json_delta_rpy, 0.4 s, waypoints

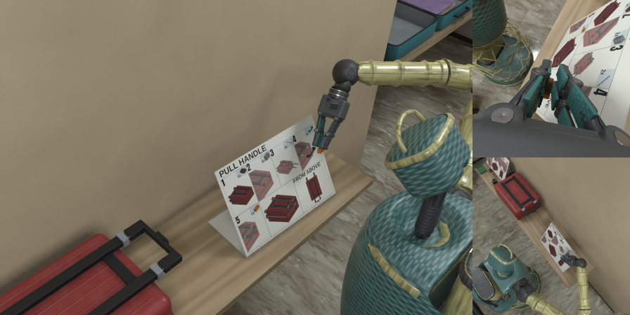R 504 -197 253, -17 61 -77, 98 19 -7, 12. Camera -233 929 1412, 51 -52 -68, -70 -71 1

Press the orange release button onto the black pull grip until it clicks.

{"arm": {"position": {"x": 17.1, "y": 113.1, "z": 5.7}, "rotation": {"roll": 4.8, "pitch": 8.6, "yaw": -24.5}, "grip": 0.00}}
